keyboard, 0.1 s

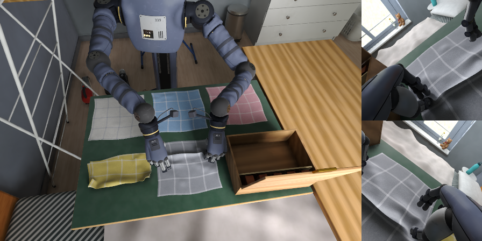R -60 765 343, 13 99 0, 25 -3 -97, 41, tips 15 19 125, 24 75 125, 7 75 125, -10 40 66, -21 39 60. L 114 783 371, -10 99 -3, -1 3 100, 3, tips 15 -33 124, 24 -50 126, 6 -51 125, -10 -40 66, -21 -39 60. Base. Camera 799, 0 82 58, 100 0 0

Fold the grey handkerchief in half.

R> a1 r1 w1 L> x3 thumb 0 -2 -1
